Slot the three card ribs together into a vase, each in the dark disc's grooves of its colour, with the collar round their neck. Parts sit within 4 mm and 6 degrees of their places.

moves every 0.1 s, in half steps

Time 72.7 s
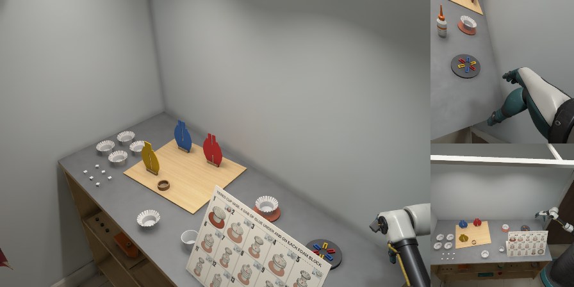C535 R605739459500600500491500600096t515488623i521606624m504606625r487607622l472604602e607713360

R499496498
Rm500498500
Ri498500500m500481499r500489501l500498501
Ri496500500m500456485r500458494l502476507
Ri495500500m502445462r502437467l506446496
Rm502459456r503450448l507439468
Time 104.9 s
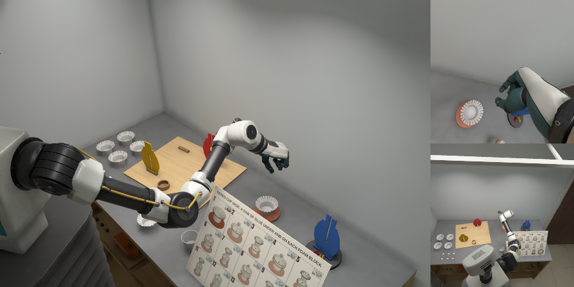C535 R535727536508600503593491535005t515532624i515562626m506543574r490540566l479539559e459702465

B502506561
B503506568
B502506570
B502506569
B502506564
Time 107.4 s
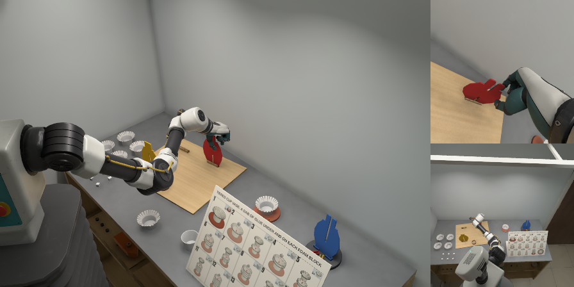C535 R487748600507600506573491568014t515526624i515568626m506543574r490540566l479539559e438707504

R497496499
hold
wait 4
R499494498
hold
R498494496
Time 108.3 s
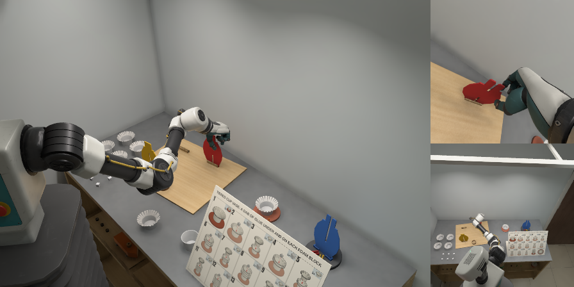C535 R487748600507600506573491568014t515526624i515568626m506543574r490540566l479539559e438707505

hold
hold
hold
Rt500505500i500495500
hold
Ri500494500
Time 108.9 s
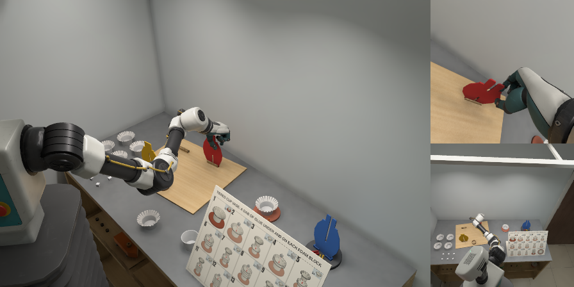C535 R487748600507600506573491568008t515530624i515564626m506543574r490540566l479539559e439707504

Rt500504500i500494500
Ri501494500
Rt500504500i501494500
Rt500504500i501494500
Rt500504500i501494500
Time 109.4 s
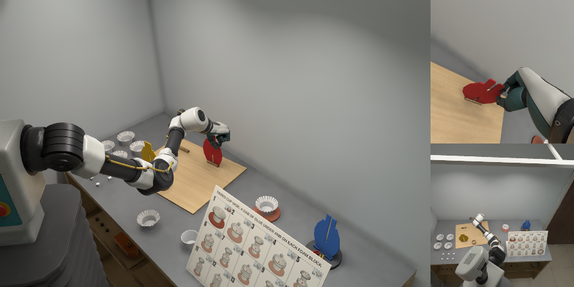C535 R487748600507600506573491568000t515536624i517555626m506543574r490540566l479539559e439707504

Rt499504500i500495499
Rt500504500
Rt500501499i500497499
Rt501505498i501493498m500500499r500500499l500500499
Rt501509497i502489496m500500497r500500497l501500497
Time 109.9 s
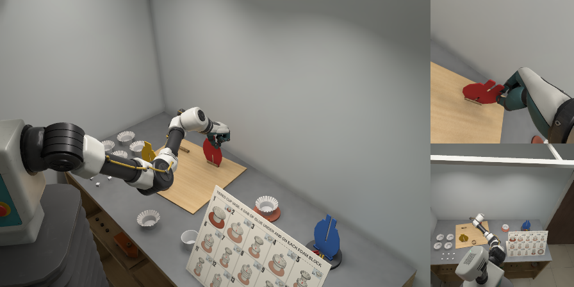C535 R487748600507600506573491568000t515537624i517551626m506543573r490540565l478539559e439707504

hold
Rm500500497r500500497l501501497
Rm500500497r500500498l501500499
Rt501509497l501499499
hold
Rl501499499
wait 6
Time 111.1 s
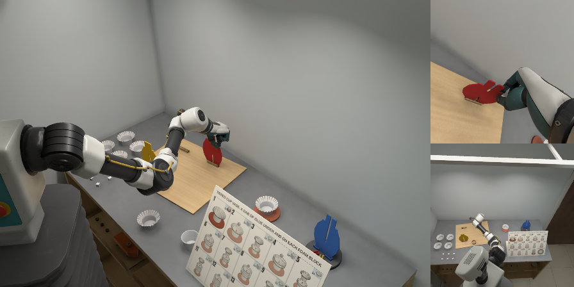C535 R487748600507600506573491568000t515538624i517551625m506544569r490540562l480538555e439707504

R497470499
R497440499
R499412498
R498404496
R499394498
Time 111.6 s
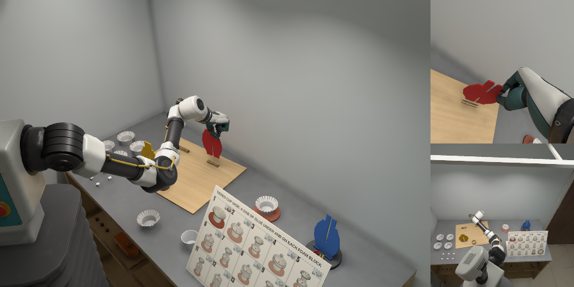C535 R487734600507600506573491568000t515538624i517551625m506544569r490540562l480538555e442704504

R497394499
R497392499
R497396497
R498402496
R499416498
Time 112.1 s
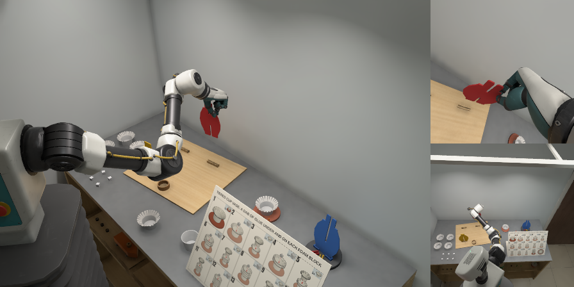C535 R487708600507600506573491568000t515538624i517551625m506544569r490540562l480538555e447696509

R499446498
hold
hold
hold
R497496497
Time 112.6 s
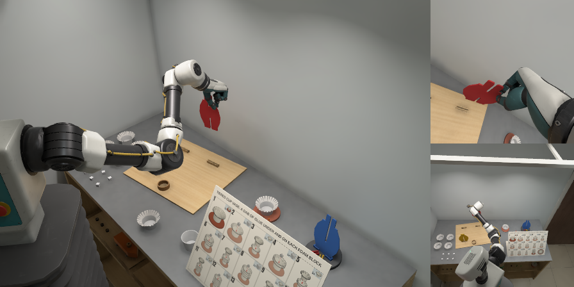C535 R487702600507600506573491568000t515538624i517551625m506544569r490540562l480538555e447693512

hold
B498499500
B494496499
B489493497
B485490496
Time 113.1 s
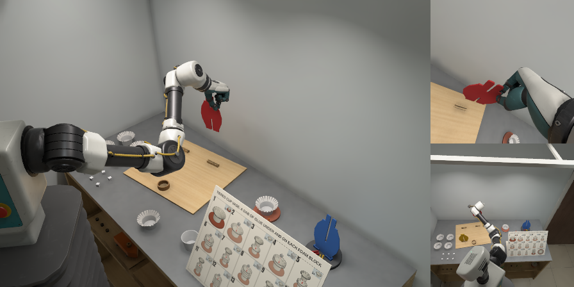C535 R490702597507600506573491568000t515538624i517551625m506544569r490540562l480538555e449693509

B481487496
B477484495
B474482494
B470480493
B467479492
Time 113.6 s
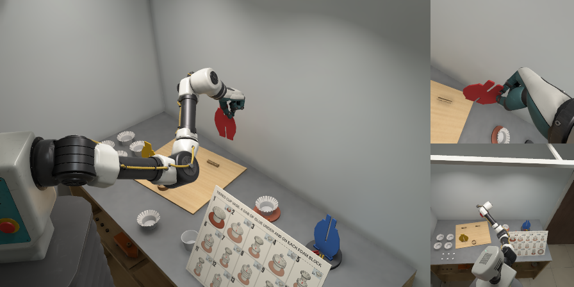C535 R503702581507600506574491566000t515538624i517551625m506544569r490540562l480538555e460693495

B464477492
B462475491
B461473491
B459473490
B458473490
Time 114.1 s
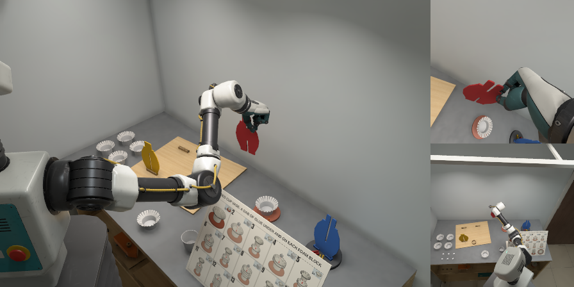C535 R523702556507600505577491564000t515538624i517551625m506544569r490540562l480538555e476693472

B457472490
B459472491
B459473491
B460473491
B461474491
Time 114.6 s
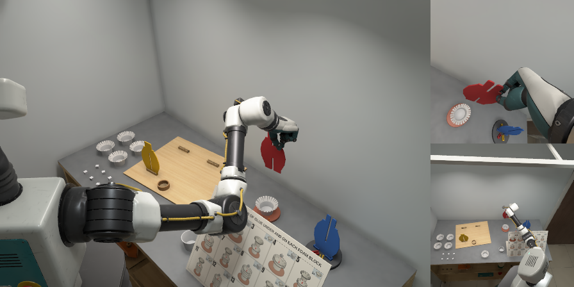C535 R542702529507600505579491561000t515538624i517551625m506544569r490540562l480538555e492693447

B463475491
B465477492
B468479492
B471481493
B475483494
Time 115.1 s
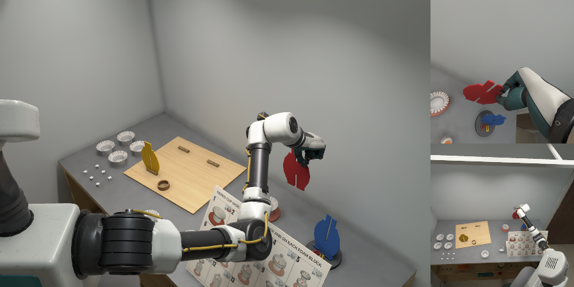C535 R557702507507600505581491559000t515538624i517551625m506544569r490540562l480538555e505693426

B479486495
B483489496
B487491497
B491494498
B495497499
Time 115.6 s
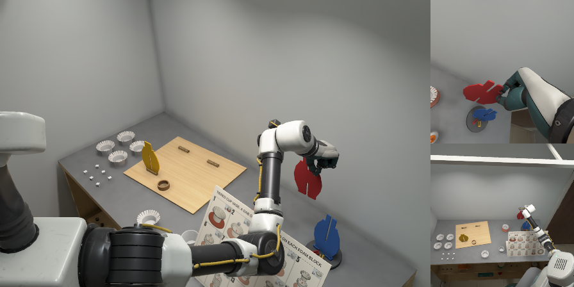C535 R564702497507600505581491558000t515538624i517551625m506544569r490540562l480538555e511693416

hold
hold
hold
hold
hold
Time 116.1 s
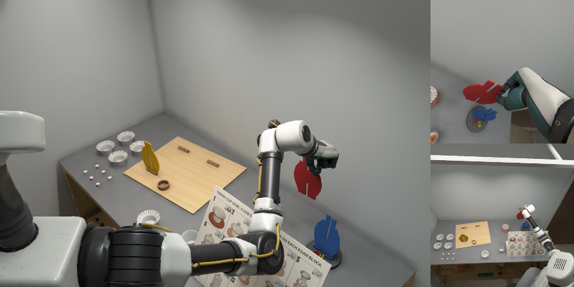C535 R563702498507600505581491558000t515538624i517551625m506544569r490540562l480538555e511693415

hold
hold
hold
hold
R510498487501480502500
R524498475502460504500
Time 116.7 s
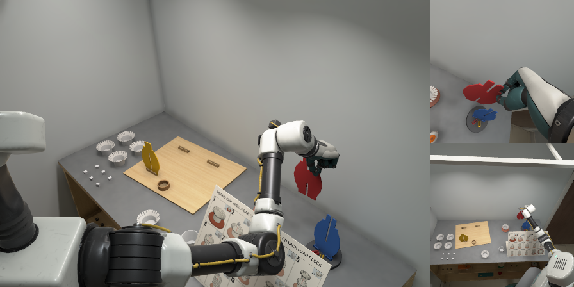C535 R564702498507600505579492561000t515538624i517551625m506544569r490540562l480538555e513693413

R538498461503442503500
R538498456504434505500
R540498456502428506500
R539496458503428507500
R537496463505432507500
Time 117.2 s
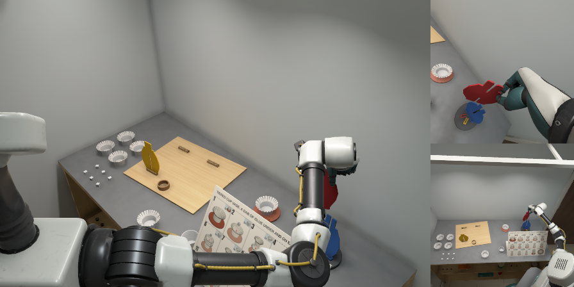C535 R574704488499600508535493593000t515538624i517551625m506544569r490540562l480538555e531676391

R534494467506440504500
R521496478505460502500
R508496488503480501500
hold
hold
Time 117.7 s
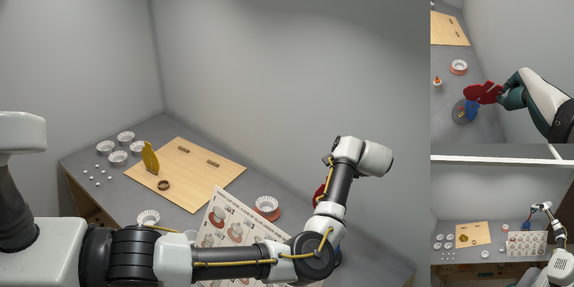C535 R579703483494599510506491599000t515538624i517551625m506544569r490540562l480538555e533671393

hold
hold
hold
R497498497
hold
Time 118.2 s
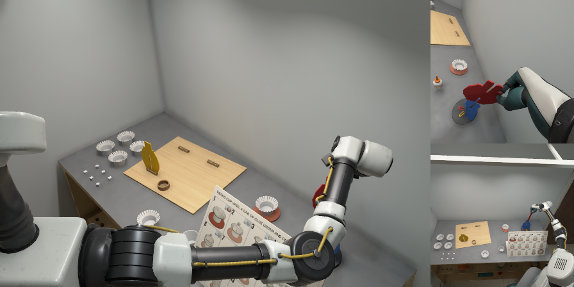C535 R579704483494599509506491599000t515538624i517551625m506544569r490540562l480538555e533671393

hold
hold
R509500505500502500500
R519504514
R515512516500502500500
R506516510
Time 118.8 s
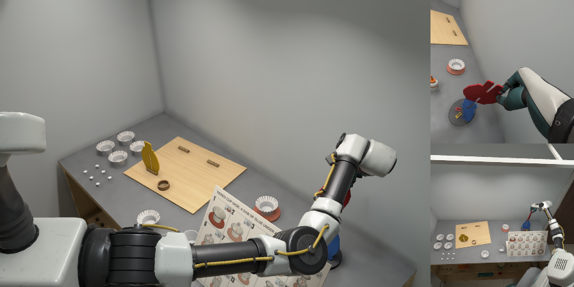C535 R582705485493599510507491599000t515538624i517551625m506544569r490540562l480538555e530673400

R503512501
R499504498
R498498494501500497500
hold
hold
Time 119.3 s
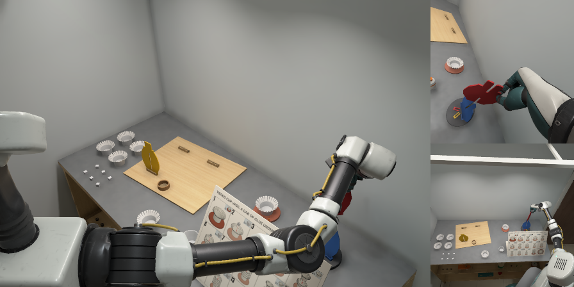C535 R583707486495599510507491599000t515538624i517551625m506544569r490540562l480538555e529674401

hold
hold
R497500499
R497504499
R497506499
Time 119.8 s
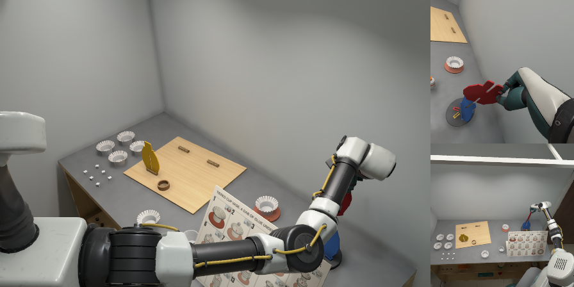C535 R583709486495599510507491599000t515538624i517551625m506544569r490540562l480538555e529674402

R497506497
R494506496
R494508496
R496506495
R494506496
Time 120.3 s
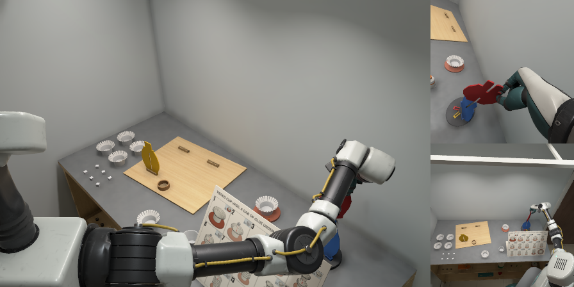C535 R583711486495599510507491599000t515538624i517551625m506544569r490540562l480538555e529675401

hold
hold
R497496497
hold
hold
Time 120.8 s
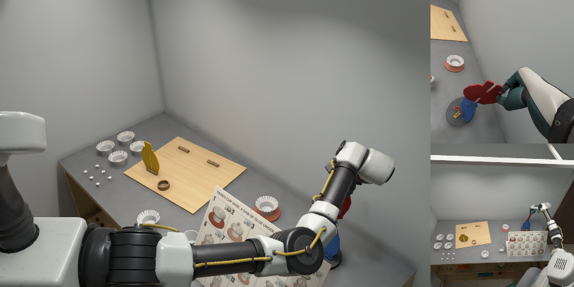C535 R583712486495599510507491599000t515538624i517551625m506544569r490540562l480538555e529675401

R491506493
R487516488498502501500
R483524485
R481526486
R485532489
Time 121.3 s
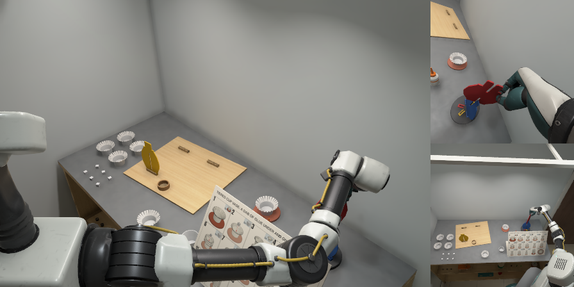C535 R580718484494599509508492599000t515538624i517551625m506544569r490540562l480538555e530677395

R490536491
R494542496
R495544498
R496544500
R497544497
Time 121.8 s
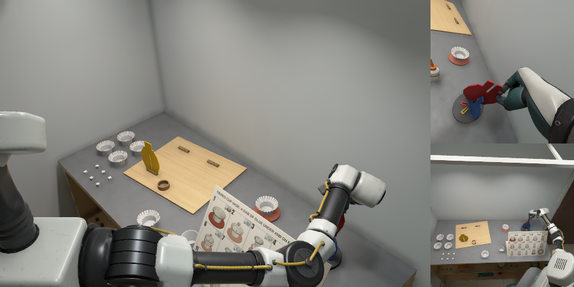C535 R579729483494599509508492599000t515538624i517551625m506544569r490540562l480538555e528681395

R495542498
R495540498
R497538497
R497534497
R495528498
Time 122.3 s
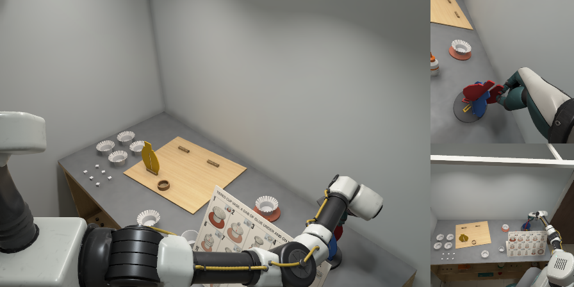C535 R579740483494599509508492599000t515538624i517551625m506544569r490540562l480538555e525685398

R493522499
R495512498
R497502497
R497498497
hold
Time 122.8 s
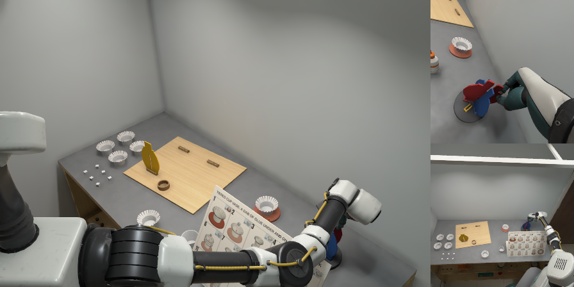C535 R579743483494599509508492599000t515538624i517551625m506544569r490540562l480538555e524686400

hold
hold
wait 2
R495492498
hold
hold
